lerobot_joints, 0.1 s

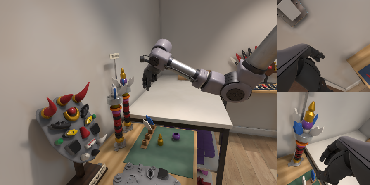R joints 17 21 101 -6 -90 58, 538 -454 287, 14 8 -99, 54 -84 1, 23, tips 15 28 125, 22 66 125, 5 66 125, -11 40 66, -27 37 60. L joints 25 25 92 25 -80 1, 592 425 282, 0 0 -100, -100 0 0, 96, tips 15 12 123, 26 -105 124, 5 -106 125, -16 -106 122, -40 -102 103. Torso joints 650. Base. Camera 307 264 500, 35 -89 -30, -94 -34 -6
{"right_j1.pos": 17.5, "right_j2.pos": 20.7, "right_j3.pos": 101.0, "right_j4.pos": -5.9, "right_j5.pos": -90.5, "right_j6.pos": 57.7, "right_grip.pos": 24, "right_thumb_x.pos": 15.3, "right_thumb_y.pos": 28.0, "right_thumb_z.pos": 124.6, "right_index_x.pos": 22.2, "right_index_y.pos": 66.1, "right_index_z.pos": 125.4, "right_middle_x.pos": 5.0, "right_middle_y.pos": 65.7, "right_middle_z.pos": 125.0, "right_ring_x.pos": -11.3, "right_ring_y.pos": 40.0, "right_ring_z.pos": 65.7, "right_little_x.pos": -27.0, "right_little_y.pos": 37.4, "right_little_z.pos": 59.7, "left_j1.pos": 25.1, "left_j2.pos": 25.1, "left_j3.pos": 92.2, "left_j4.pos": 24.9, "left_j5.pos": -80.1, "left_j6.pos": 1.0, "left_grip.pos": 100, "left_thumb_x.pos": 15.0, "left_thumb_y.pos": 12.0, "left_thumb_z.pos": 123.1, "left_index_x.pos": 25.9, "left_index_y.pos": -105.4, "left_index_z.pos": 124.4, "left_middle_x.pos": 5.0, "left_middle_y.pos": -106.2, "left_middle_z.pos": 125.3, "left_ring_x.pos": -16.1, "left_ring_y.pos": -106.4, "left_ring_z.pos": 121.7, "left_little_x.pos": -39.7, "left_little_y.pos": -102.0, "left_little_z.pos": 103.2, "t1.pos": 650.1, "forward.pos": 0.0, "left.pos": 0.0, "turn_left.pos": 0.0}

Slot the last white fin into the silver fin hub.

{"right_j1.pos": 16.6, "right_j2.pos": 15.5, "right_j3.pos": 91.1, "right_j4.pos": -15.6, "right_j5.pos": -85.1, "right_j6.pos": 67.7, "right_grip.pos": 24, "right_thumb_x.pos": 15.4, "right_thumb_y.pos": 28.1, "right_thumb_z.pos": 124.6, "right_index_x.pos": 22.5, "right_index_y.pos": 65.7, "right_index_z.pos": 125.4, "right_middle_x.pos": 5.0, "right_middle_y.pos": 65.4, "right_middle_z.pos": 125.0, "right_ring_x.pos": -11.4, "right_ring_y.pos": 40.0, "right_ring_z.pos": 65.8, "right_little_x.pos": -27.1, "right_little_y.pos": 37.8, "right_little_z.pos": 59.4, "left_j1.pos": 25.1, "left_j2.pos": 25.2, "left_j3.pos": 92.2, "left_j4.pos": 25.0, "left_j5.pos": -80.1, "left_j6.pos": 1.0, "left_grip.pos": 100, "left_thumb_x.pos": 15.0, "left_thumb_y.pos": 11.9, "left_thumb_z.pos": 123.1, "left_index_x.pos": 25.9, "left_index_y.pos": -105.4, "left_index_z.pos": 124.4, "left_middle_x.pos": 5.0, "left_middle_y.pos": -106.2, "left_middle_z.pos": 125.3, "left_ring_x.pos": -16.1, "left_ring_y.pos": -106.4, "left_ring_z.pos": 121.7, "left_little_x.pos": -39.7, "left_little_y.pos": -102.0, "left_little_z.pos": 103.2, "t1.pos": 650.1, "forward.pos": 0.0, "left.pos": -0.2, "turn_left.pos": 0.0}
